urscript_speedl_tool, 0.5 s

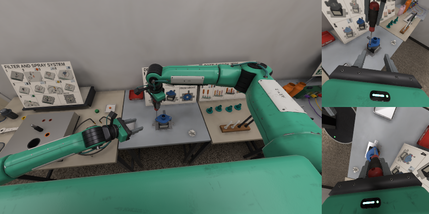R -27 524 415, -1 100 0, -56 -1 83, 33. L -124 548 298, 67 50 54, 64 -1 -77, 55. Base. Head -5 53. Camera 1622, 0 80 60, 100 0 0

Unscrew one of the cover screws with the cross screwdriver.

speedl(in_tool([0.008, 0.000, 0.000, 0.01, 0.00, -2.08]), a=5) # right
rq_move(255) # right
speedl(in_tool([0.000, 0.000, 0.000, 0.00, 0.00, 0.00]), a=5) # left
rq_move(127) # left
set_base([0.000, 0.000, 0.000])
set_head([0.00, 0.00])
